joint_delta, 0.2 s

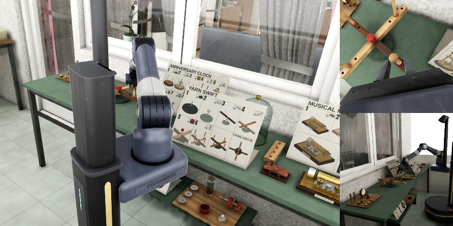R joints -63 73 42 0 28 0, 406 686 865, 27 54 -80, 89 -45 0, 36. Torso joints 518. Base. Camera -487 -738 1529, 57 69 -44, 79 -62 6

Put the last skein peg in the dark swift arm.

R500429587501486499500 B500500500
